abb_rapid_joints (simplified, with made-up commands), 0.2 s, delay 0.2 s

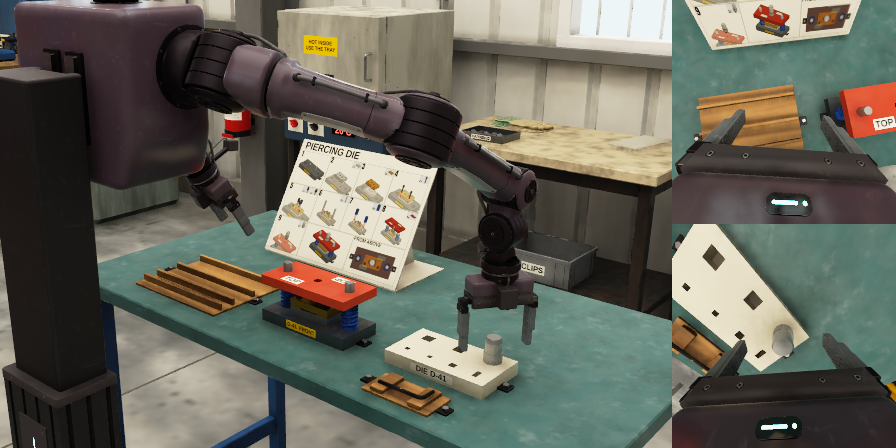R joints 61 64 -88 68 -63 -2 -141, 454 -488 69, -1 0 -100, 80 -59 -1, 110. L joints 39 57 -68 128 -54 -54 -64, 412 131 170, 49 -13 -86, -26 -97 0, 110. Torso joints 907. Base. Camera -762 -1142 724, 73 61 -31, 64 -76 0
T_ROB_R: MoveAbsJ [61.0,64.5,-88.4,68.0,-62.7,-2.2,-140.8], v10, fine, tool0;
T_ROB_R: g_MoveTo 109.9;
T_ROB_L: MoveAbsJ [39.4,56.7,-68.4,127.6,-54.4,-53.7,-64.0], v10, fine, tool0;
T_ROB_L: g_MoveTo 109.9;
Set_torso [907.4];
Set_base [0.0,0.0,0.0];

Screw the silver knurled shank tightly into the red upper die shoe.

T_ROB_R: MoveAbsJ [58.6,61.9,-89.2,64.4,-59.4,-1.7,-141.7], v80, fine, tool0;
T_ROB_R: g_MoveTo 110.0;
Set_base [-0.1,0.1,0.0];
